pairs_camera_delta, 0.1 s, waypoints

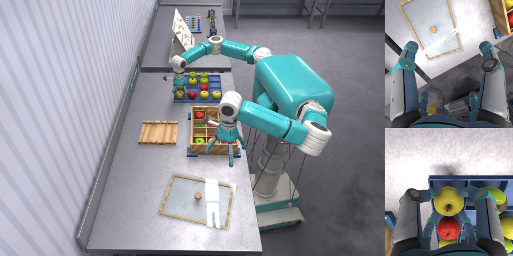R -77 -220 1771, 0 74 67, 72 -47 52, 50, tips 0 -31 123, 31 0 122, 0 32 123, -32 0 122. L 124 82 1061, 0 74 67, -20 -66 73, 126, tips 0 73 123, 73 0 123, 0 -73 123, -73 0 123. Base. Camera 1067, 0 -74 -67

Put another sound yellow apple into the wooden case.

R: position x=+0 y=+0 z=+0 rotation rx=-0.9 ry=-0.2 rz=+0.3 grip=-16 thumb thumb_x=+0 thumb_y=+14 thumb_z=-4 index index_x=-19 index_y=+0 index_z=-6 middle middle_x=+0 middle_y=-21 middle_z=-7 ring ring_x=+20 ring_y=+0 ring_z=-6 | L: position x=+0 y=+0 z=+0 rotation rx=-0.1 ry=+0.2 rz=+0.0 | base forward=+0 left=+0 turn_left=+0.0
